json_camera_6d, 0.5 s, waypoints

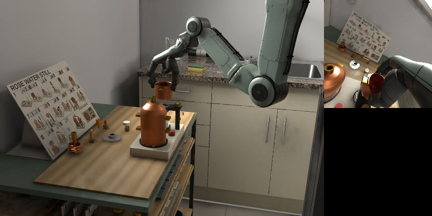R 7 -89 1519, -3 94 34, -86 -19 47, 63, tips 20 15 149, 31 98 150, 8 97 150, -14 51 67. Base. Camera 1504, 1 -94 -33
{"arm": {"position": [0.007, -0.089, 1.519], "rotation": [-0.508, 0.279, -0.815, -0.861, -0.194, 0.470], "gripper": 0.063, "thumb": [0.020, 0.015, 0.149], "index": [0.031, 0.098, 0.150], "middle": [0.008, 0.097, 0.150], "ring": [-0.014, 0.051, 0.067]}, "base": [0.000, 0.000, 0.000]}

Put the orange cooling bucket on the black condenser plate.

{"arm": {"position": [0.008, -0.082, 1.521], "rotation": [-0.500, 0.287, -0.817, -0.865, -0.194, 0.462], "gripper": 0.049, "thumb": [0.022, 0.043, 0.144], "index": [0.030, 0.081, 0.148], "middle": [0.008, 0.083, 0.146], "ring": [-0.014, 0.051, 0.067]}, "base": [0.000, 0.000, 0.000]}
